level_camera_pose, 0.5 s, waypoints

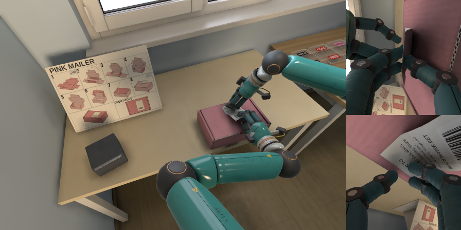R 202 558 491, -35 92 16, -41 0 -91, 14, tips 0 -16 145, 12 14 146, -12 15 146. L 224 544 404, -17 31 93, 7 95 -31, 0, tips 0 7 145, 12 -6 147, -12 -7 146. Base. Camera 657, -6 78 62, 100 8 0
R551639373465592516459500409014t500500500i500500500m500500500 L556636351483531593507595469000t500500500i500500500m500500500 B500500500

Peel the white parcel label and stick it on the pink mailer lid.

R551641373465592516459500409015i500501501 Lt500494497i500505498m500504498
